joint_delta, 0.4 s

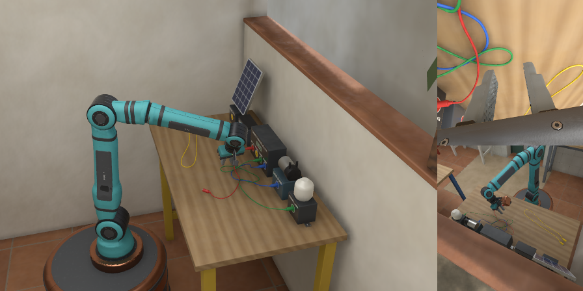R joints 26 -1 105 26 88 -118, 588 -148 102, 2 47 -88, -100 2 -1, 31. Camera -124 -1748 1248, 33 79 -52, 92 -39 0

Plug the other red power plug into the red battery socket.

R521516499424568292500
